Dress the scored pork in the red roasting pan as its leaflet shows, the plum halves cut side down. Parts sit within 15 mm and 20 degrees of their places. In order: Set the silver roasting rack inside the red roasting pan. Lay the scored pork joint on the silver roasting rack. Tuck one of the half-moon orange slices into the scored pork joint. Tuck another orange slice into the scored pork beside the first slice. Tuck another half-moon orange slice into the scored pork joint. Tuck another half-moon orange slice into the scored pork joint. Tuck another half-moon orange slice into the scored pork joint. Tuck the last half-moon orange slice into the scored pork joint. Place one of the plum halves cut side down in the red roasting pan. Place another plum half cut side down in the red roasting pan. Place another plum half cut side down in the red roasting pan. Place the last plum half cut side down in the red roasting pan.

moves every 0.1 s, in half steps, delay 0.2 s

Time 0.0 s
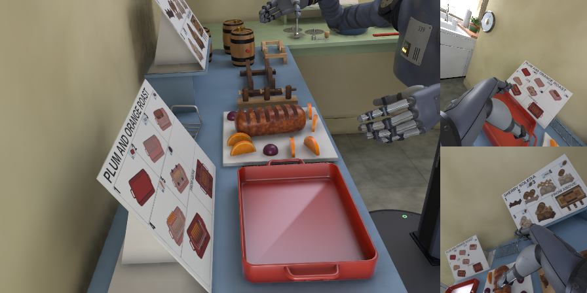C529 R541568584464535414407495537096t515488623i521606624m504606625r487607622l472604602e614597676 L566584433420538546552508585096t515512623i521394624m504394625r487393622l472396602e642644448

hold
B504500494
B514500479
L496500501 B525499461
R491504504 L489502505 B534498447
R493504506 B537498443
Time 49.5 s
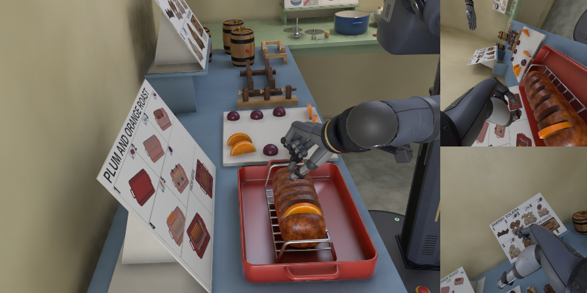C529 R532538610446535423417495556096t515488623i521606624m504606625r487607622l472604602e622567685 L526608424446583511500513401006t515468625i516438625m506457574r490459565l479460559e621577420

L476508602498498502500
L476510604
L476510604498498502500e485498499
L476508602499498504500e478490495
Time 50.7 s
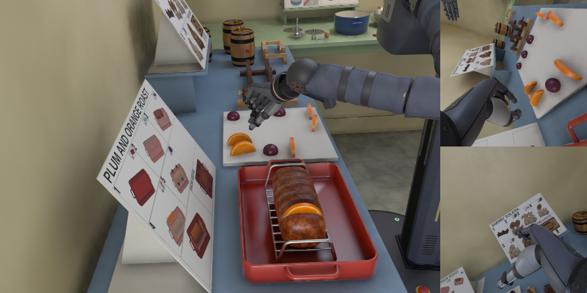C529 R532538610446535423417495556096t515488623i521606624m504606625r487607622l472604602e622567685 L510614492442582504504508400006t515468625i516438625m506457574r490460566l478461559e602579423

L483520571500498502500
L491524543
L498522519
L499512504
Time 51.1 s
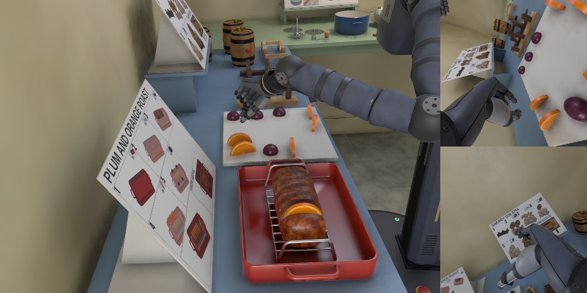C529 R532538611446535423417495556096t515488623i521606624m504606625r487607622l472604602e622567685 L506618507441581503506508400005t515468625i516438625m506457574r490460566l478461559e594591432

L500506500
hold
hold
hold
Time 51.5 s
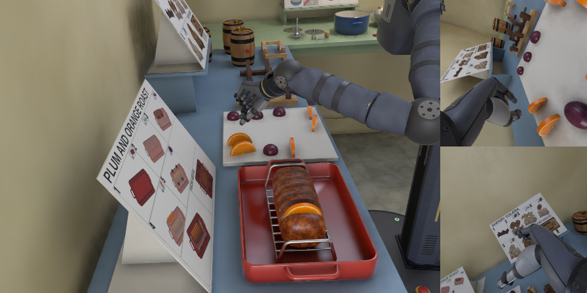C529 R532538610446535423417495556096t515488623i521606624m504606625r487607622l472604602e622567685 L506620508441581503506508401005t515468625i516438625m506457574r490460566l478461559e594592433

hold
L494512499t500503500i499497500
L487528499t500504500
L488544501t500503500
L492550500
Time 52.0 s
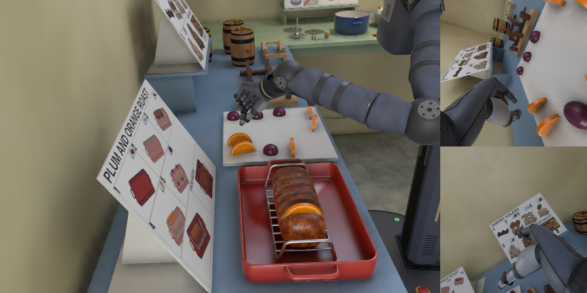C529 R532538610446535423417495556096t515488623i521606624m504606625r487607622l472604602e622567685 L506621508441581503506508400006t515469625i516438625m506457574r490460566l478461559e594592433

L498542498
L500526500
L500514500
hold
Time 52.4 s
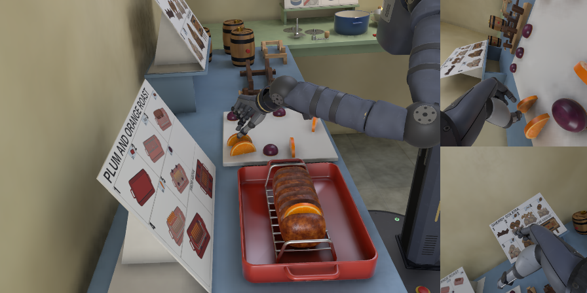C529 R532538610446535423417495556096t515488623i521606624m504606625r487607622l472604602e622567685 L504631508441581503506508401010t515471625i515436625m506457574r490460566l478461559e594595436

hold
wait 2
Lt500494500i500504501
hold
Lt500494500i500505500
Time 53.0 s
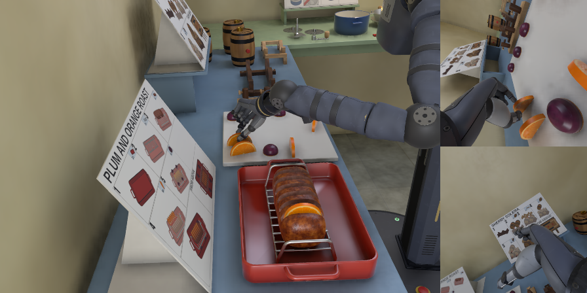C529 R532538610446535423417495556096t515488623i521606624m504606625r487607622l472604602e622567685 L504632508441581503506508400010t515471625i515436625m506457574r490460566l478461559e595596436

Lt500495500i501507500
Lt500495500i501507500
Lt500495500i501506500
Lt500499499
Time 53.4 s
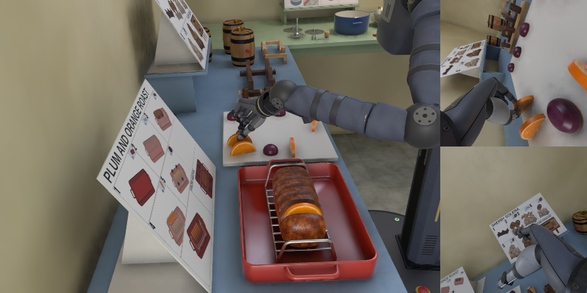C529 R532538610446535423417495556096t515488623i521606624m504606625r487607622l472604602e622567685 L504632508441581503506508400001t515465625i516441626m506457574r490460566l478461559e595596436

Lt501494498i501507497m500500499r500500499l501500499
Lt501492497i501509496m500500497r500500497l501500497
Li501508497
L500494500t501490497i501508498m500500497r500500497
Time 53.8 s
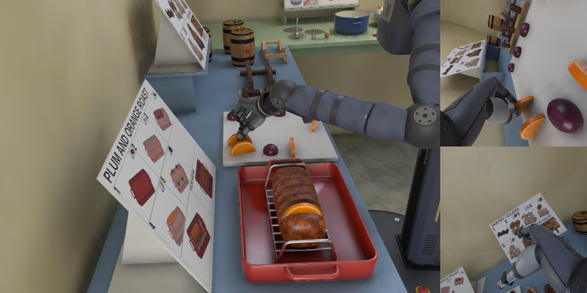C529 R532538610446535423417495556096t515488623i521606624m504606625r487607622l472604602e622567685 L504632508441581503506508400000t515464625i516445626m506457574r490460565l479461559e595596436

L500482500t501491498m500500497r500500497l501500497
L502464500m500500497
L503446495
L507436478i502509497m500500497r500499497l500499498
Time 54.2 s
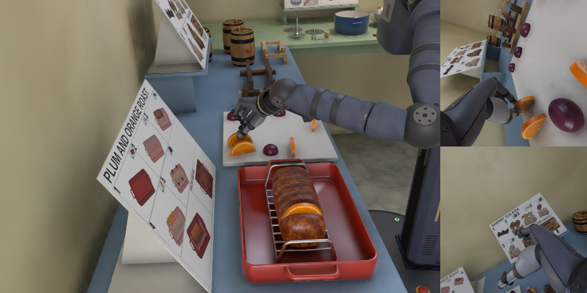C529 R532538610446535423417495556096t515488623i521606624m504606625r487607622l472604602e622567685 L504630508441581503506508401000t515463625i516445626m506457569r490460561l479461555e594594435

L513432450
L522444425e535434445
L525456410500502500500t501492497m500499498r500499499l500499499e551424442
L528470404e556418447
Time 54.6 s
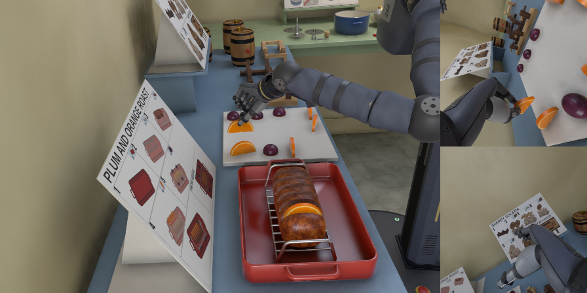C529 R532538610446535423417495556096t515488623i521606624m504606625r487607622l472604602e622567685 L506616501441581503506508400000t515463625i517445626m506457566r490459559l479460553e597584426

L527478402500502500500e560426458
L528486404500502500500e565464477
L527490402500502500500
L528492397500502500500
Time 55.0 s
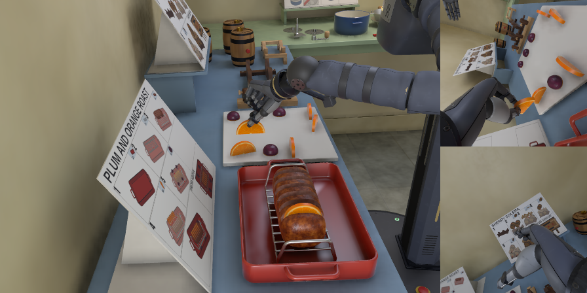C529 R532538610446535423417495556096t515488623i521606624m504606625r487607622l472604602e622566685 L512610480441581504504508400000t515463624i517445626m506456565r490458558l479459552e610570418

L530494395498502500500
L530496395
L530496397500502498500
L530496397e524508505
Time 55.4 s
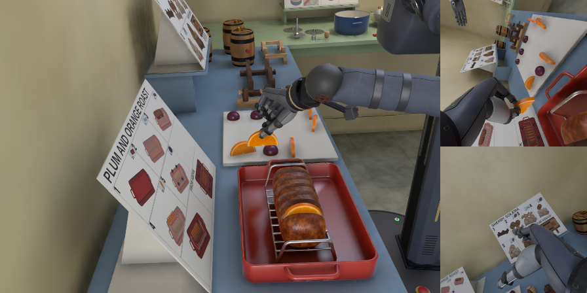C529 R532538610446535423417495556096t515488623i521606624m504606625r487607622l472604602e622566685 L518608459440580506502508400000t515463624i517445626m506456565r490458558l479459552e622577420

L528496397e519502502
L528498397498502498500e510500500
L530500397e504498499
L529504401e500494498
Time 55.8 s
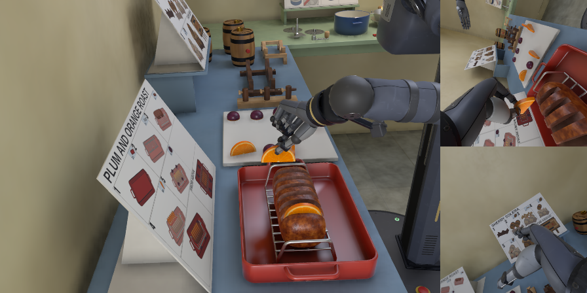C529 R532538610446535423417495556096t515488623i521606624m504606625r487607622l472604602e622567685 L524606440441580507501509400000t515463624i517445626m506456565r490458558l479459552e626578421

L527510410500500498500t502492497r499499499e495492497
L522516432e495494497
L512522462
L505522485
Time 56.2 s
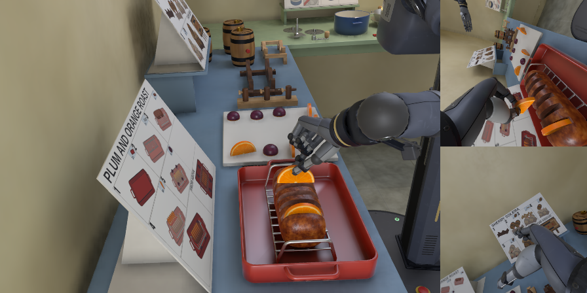C529 R532538610446535423417495556096t515488623i521606624m504606625r487607622l472604602e622566685 L529606419441580507499508400000t515463624i517445626m506456565r490458558l479459552e626576420

L501514496
hold
L500502500
hold
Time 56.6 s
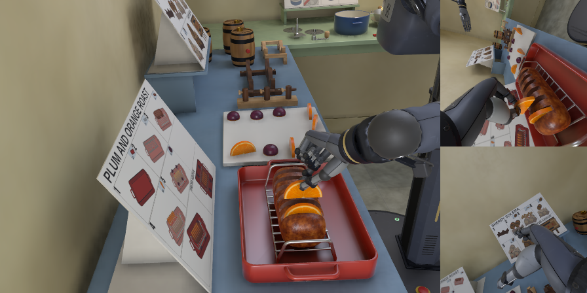C529 R532538610446535423417495556096t515488623i521606624m504606625r487607622l472604602e622567685 L531610414441580507499508400000t515463624i517445626m506456565r490458557l479459552e625577420

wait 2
L500502500502500500500
L500506500506500501500
L498510498506500501500
L500512498506500499500
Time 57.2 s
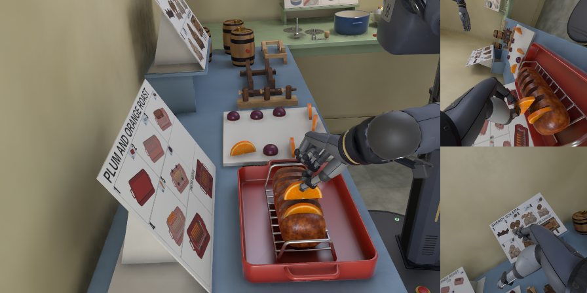C529 R532538610446535423417495556096t515488623i521606624m504606625r487607622l472604602e622567685 L531611414441581508500509400000t515463624i517445626m506456565r490458557l479459552e625577420

L500512500506498499500
L500512500
L500512500
L500512500
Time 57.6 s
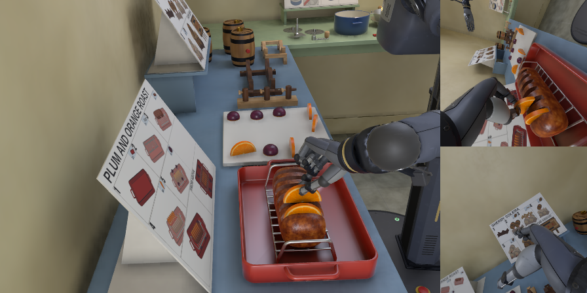C529 R532538610446535423417495556096t515488623i521606624m504606625r487607622l472604602e622567685 L531613414441580511500513401000t515463624i517445626m506456565r490458557l479459552e624578420

L500512500
L500510500t502492498i500508497
L500510500
L500512500
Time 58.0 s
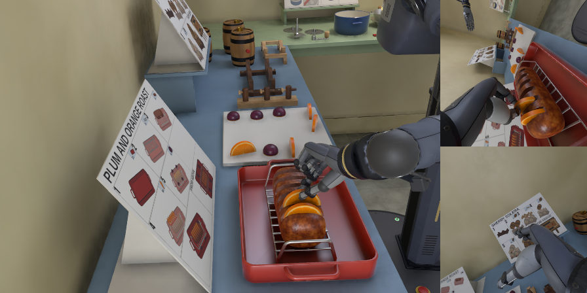C529 R532538610446535423417495556096t515488623i521606624m504606625r487607622l472604602e622567685 L531616414441580511500514401000t515463624i517445626m506456565r490458557l479459552e624579421

L500512500
L502508500
hold
hold
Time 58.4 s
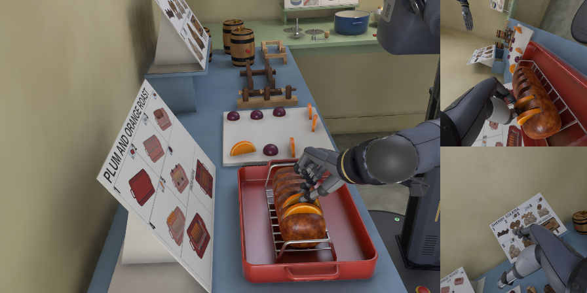C529 R532538610446535423417495556096t515488623i521606624m504606625r487607622l472604602e622567685 L531618414441580511500514401000t516463624i516445626m506456565r490458557l479459552e623580421

hold
Lt502494499i501505499
Lt500499500i500501500
Lt500501500i500499500
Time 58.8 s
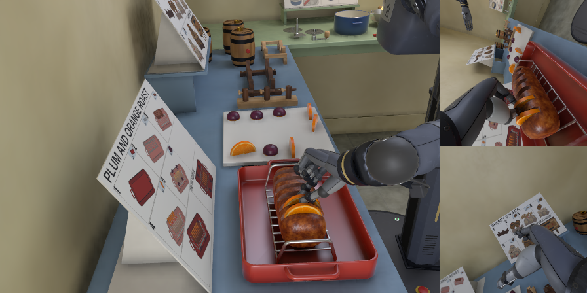C529 R532538610446535423417495556096t515488623i521606624m504606625r487607622l472604602e622567685 L531618414441580511500514401000t515463624i516445626m506456565r490458557l479459552e624580421

Lt500503500i500498500
Lt500504499i499497499
Lt500505500i499494499m500500501r500500501l500500501
Lt500505500m500502504r500500502l500501504
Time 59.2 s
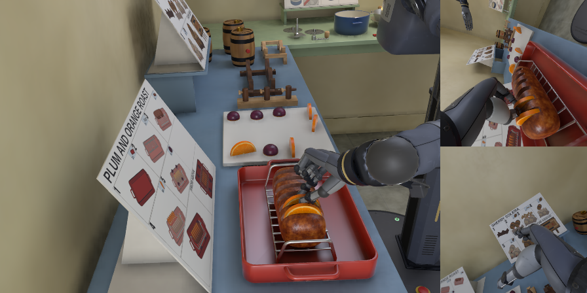C529 R532538610446535423417495556096t515488623i521606624m504606625r487607622l472604602e622567685 L531618414441580511500514401001t515465625i516443626m506456565r490458557l479459552e624580421

Lm500502504r501503504l500501503
L500496500i500499500m500500503r500503504
L500484500t501502500m500500502r500502504l500500502
L497474507t500502500m500500502e505488495
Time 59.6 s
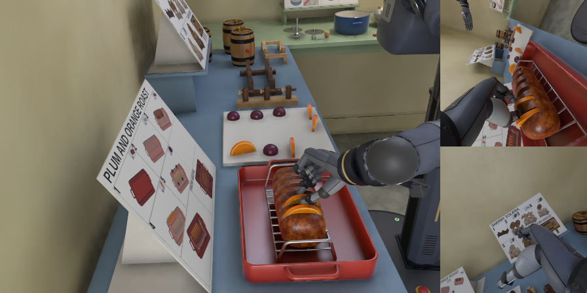C529 R532538610446535423417495556096t515488623i521606624m504606625r487607622l472604602e622567685 L531618414441580511501514401007t515469624i515438625m506457569r490460561l478460555e624580421

L490472531t500499500m500500502r500500502
L484474557500498500500t500498500m500500502r500500502l501500502
L479482582500494500500m500500502r500500502
L475492598498492500500m500500502e518510506
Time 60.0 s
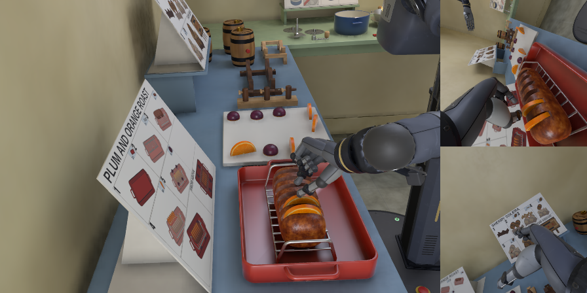C529 R532538610446535423417495556096t515488623i521606624m504606625r487607622l472604602e622567685 L529613418441580511501514401008t515470624i516438625m507457571r490460564l478460557e625578421

L472498603498490500500m500500502r500499501l500500501e511506504
L472502603498490500500l500501501e503506503
L472504605500490500500m500499502e496502501
L472504605500490500500e487492495
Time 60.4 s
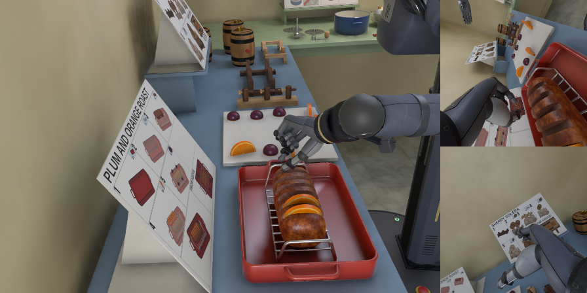C529 R532538610446535423417495556096t515488623i521606624m504606625r487607622l472604602e622567685 L524612438441581505507512401006t515469624i516438625m507457573r490460565l479460559e628580422

L472504603498490500500e477486491
L472504603498492500500e464478487
L472504605498490500500e451468484
L472506603498490500500e437460483
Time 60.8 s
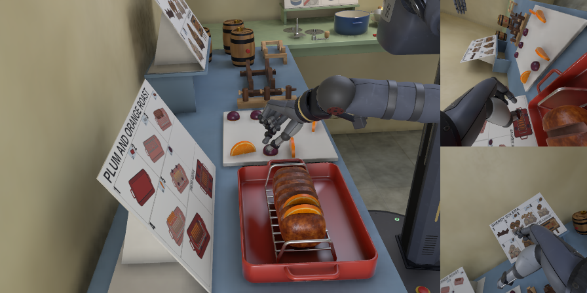C529 R532538610446535423417495556096t515488623i521606624m504606625r487607622l472604602e622567685 L518613460441581500515510402006t515469624i516438625m507456574r490460566l478461559e625579421

L473508598498492500500e430472491
L475510592500492500500e435514512
L476512585500492502500
L477516579498494502500
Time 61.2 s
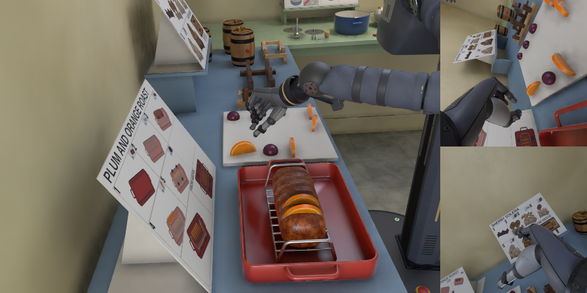C529 R532538610446535423417495556096t515488623i521606624m504606625r487607622l472604602e622567685 L511615484442581494522509403006t515469624i516438625m507456574r490460566l478461559e608573419

L486518554
L492520526
L497516507
L500508502
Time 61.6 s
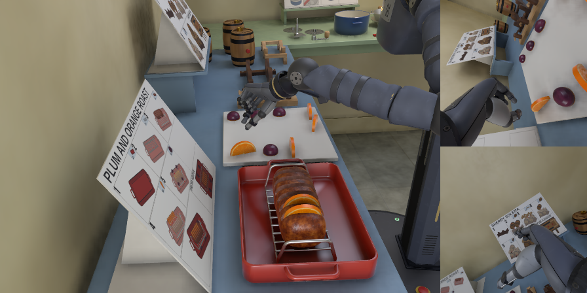C529 R532538610446535423417495556096t515488623i521606624m504606625r487607622l472604602e622567685 L508618496441581492525508403006t515469624i516438625m507456574r490460566l478461559e602586427

hold
L500500500
hold
hold
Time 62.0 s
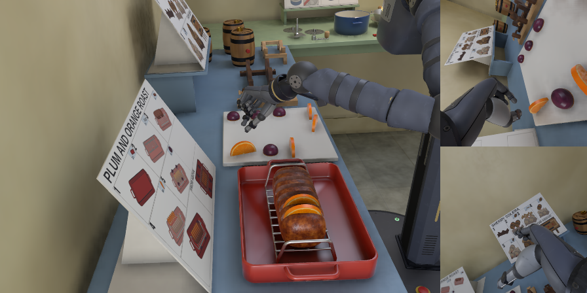C529 R532538610446535423417495556096t515488623i521606624m504606625r487607622l472604602e622567685 L508619496441581492525508403006t515469624i516438625m507456574r490460566l478461559e602587427

hold
L498508498t500503500i500496500
L493520497
L489534498500498500500
L489544496
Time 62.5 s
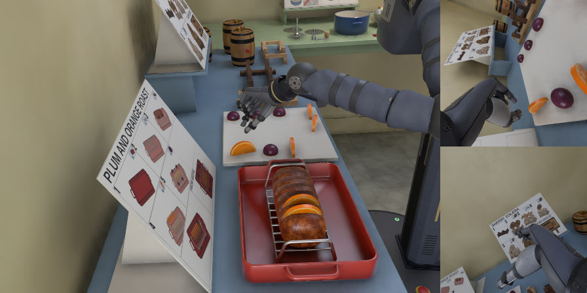C529 R532538610446535423417495556096t515488623i521606624m504606625r487607622l472604602e622567685 L507621496441580492524508403010t515471624i516436625m507456574r490460566l478461559e602588428

L493542497
L498534498
L500526500
L500518500
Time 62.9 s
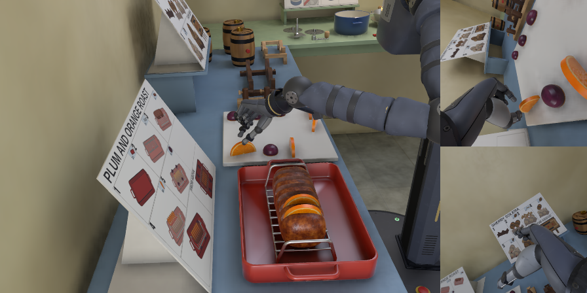C529 R532538610446535423417495556096t515488623i521606624m504606625r487607622l472604602e622567685 L506629495441581492525508404011t515472624i516434625m507456574r490460566l478461559e602590429

L500510500
hold
hold
hold
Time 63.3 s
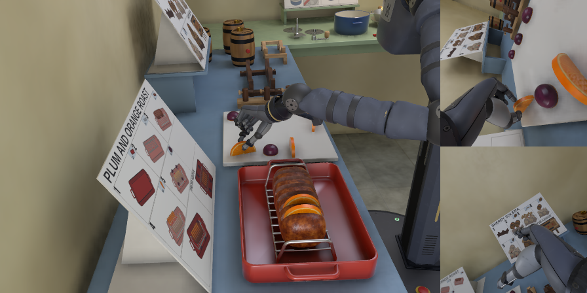C529 R532538610446535423417495556096t515488623i521606624m504606625r487607622l472604602e622567685 L506632495441581492525508404011t515472624i516434625m507456574r490460566l478461559e602592430

hold
Lt500494500i500504500
hold
Li500504500
Lt500496500i500505500
Lt500496500
Li500505500
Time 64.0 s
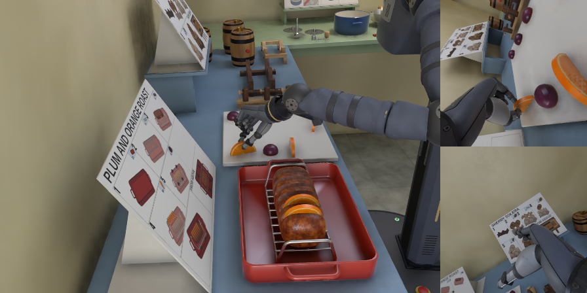C529 R532538610446535423417495556096t515488623i521606624m504606625r487607622l472604602e622567685 L506632495441581492525508404004t515466624i516438625m507456574r490460566l478461559e602592430

Lt500496500i501505500
Lt500496500i501505500
Lt500497499i501503499m500500499
L500502500t500493497i501507497m500500497r500500497l501499498
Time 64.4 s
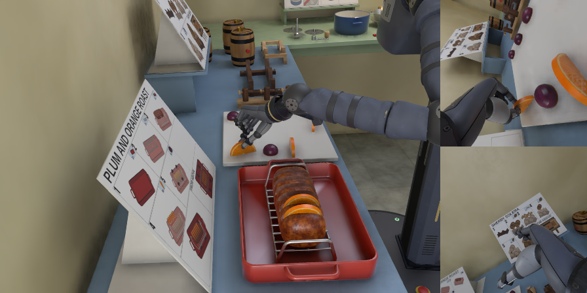C529 R532538610446535423417495556096t515488623i521606624m504606625r487607622l472604602e622567685 L506632495441581492525508404000t515463625i516442626m507456574r490460566l478461559e602592430

L500496500
L500482500t501491497i501508497m500500497r500500497l501500497
L502462498i501508498m500500497r500500497l500500498
L503444493m500500497l500500498
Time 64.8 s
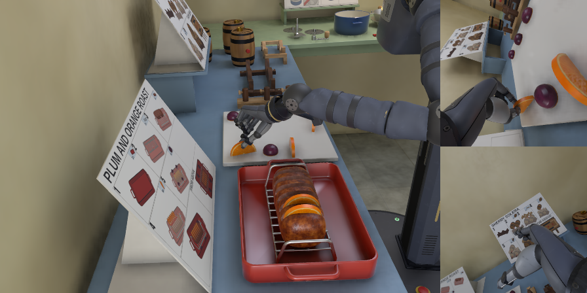C529 R532538610446535423417495556096t515488623i521606624m504606625r487607622l472604602e622567685 L506632495441581492525508404000t515462624i516444625m507456572r490460564l479460558e602592430

L509432475t501492498m500500497r500500497l500500498e504456470
L518432445502502500500e520420451
L526444424502506498500m500500497r500499497l500499498e534394441
L527458418500510500500e544414457
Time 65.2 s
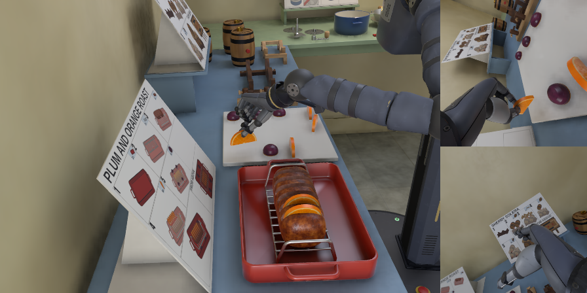C529 R532538610446535423417495556096t515488623i521606624m504606625r487607622l472604602e622567685 L506621493441580492525508404000t515462624i516444626m507456569r490460561l479460555e602586426

L526470416500510500500e557462479
L529480410500510500500m500500498r500499499l500499499e569512499
L533484400500510500500
L536488394500510500500
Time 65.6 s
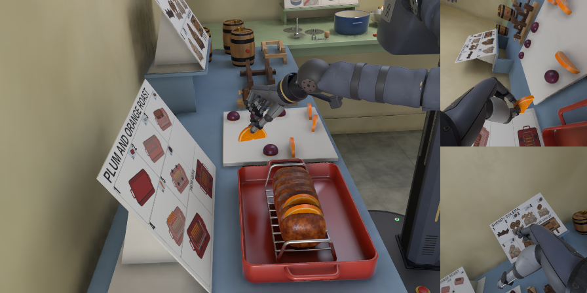C529 R532538610446535423417495556096t515488623i521606624m504606625r487607622l472604602e622567685 L512611476441581496520509402000t515462624i516444626m507456566r490459558l478459553e612569417

L537490391498512498500
L536492394498512498500
L534494394500510498500e522510507
L536498394500510498500e515502503
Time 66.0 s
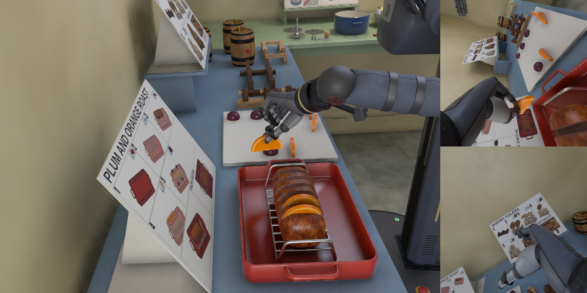C529 R532538610446535423417495556096t515488623i521606624m504606625r487607622l472604602e622567685 L519608455441580501511509401000t515462624i516444626m507456565r490458558l478459553e625577420

L536500396500510498500e506498499
L534506402500510498500e500496498
L528512416500508498500e495494497
L519520447
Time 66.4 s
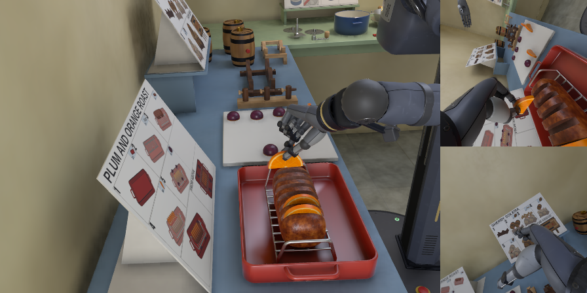C529 R532538610446535423417495556096t515488623i521606624m504606625r487607622l472604602e622567685 L528606431441580506502509400000t515462624i516444626m507456565r490458558l478459553e628578421

L509524475
L505518493
L502510500
hold
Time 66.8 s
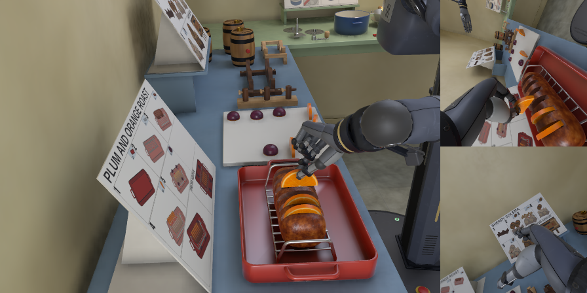C529 R532538610446535423417495556096t515488623i521606624m504606625r487607622l472604602e622567685 L531609421441581508499509400000t515462624i516444626m507456565r490458558l478459553e628578421

hold
hold
hold
L502504498
L501510496502502500500
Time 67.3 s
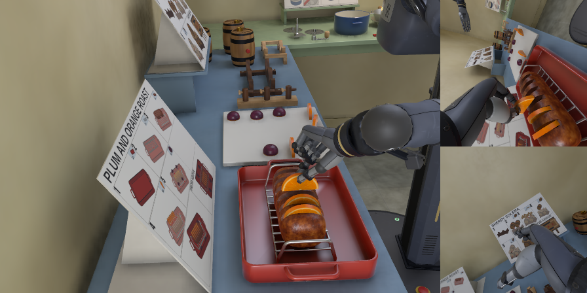C529 R532538610446535423417495556096t515488623i521606624m504606625r487607622l472604602e622567685 L531611421442581507500509400000t515462624i516444626m507456565r490458558l478459553e628578421

L499512496
L500510498
L500510500502500500500
L500512502
